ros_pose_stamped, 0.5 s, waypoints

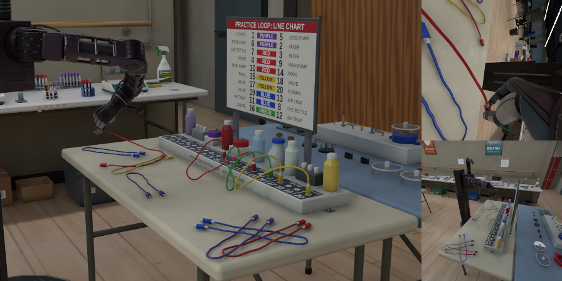R 381 -19 88, -16 60 -78, -91 -39 -11, 1, tips 11 29 105, 14 49 106, 5 38 52, -9 36 47, -18 35 43. Base. Camera -761 -1792 526, 68 70 -22, 72 -70 0
pose: {position: {x: 0.3807, y: -0.0191, z: 0.0884}, orientation: {x: -0.798, y: 0.504, z: 0.242, w: 0.224}}
gripper: {position: 0.0015}
thumb: {thumb_x: 0.0113, thumb_y: 0.0293, thumb_z: 0.1045}
index: {index_x: 0.0141, index_y: 0.0486, index_z: 0.1056}
middle: {middle_x: 0.0053, middle_y: 0.0382, middle_z: 0.0523}
ring: {ring_x: -0.0088, ring_y: 0.0356, ring_z: 0.0472}
little: {little_x: -0.0184, little_y: 0.0353, little_z: 0.0428}
base: {forward: 0.0000, left: 0.0000, turn_left: 0.000}

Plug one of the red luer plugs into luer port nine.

pose: {position: {x: 0.3809, y: -0.0190, z: 0.0881}, orientation: {x: -0.798, y: 0.504, z: 0.243, w: 0.225}}
gripper: {position: 0.0000}
thumb: {thumb_x: 0.0137, thumb_y: 0.0398, thumb_z: 0.1016}
index: {index_x: 0.0154, index_y: 0.0382, index_z: 0.1018}
middle: {middle_x: 0.0053, middle_y: 0.0382, middle_z: 0.0522}
ring: {ring_x: -0.0090, ring_y: 0.0357, ring_z: 0.0470}
little: {little_x: -0.0180, little_y: 0.0345, little_z: 0.0429}
base: {forward: -0.0118, left: 0.0501, turn_left: -0.001}
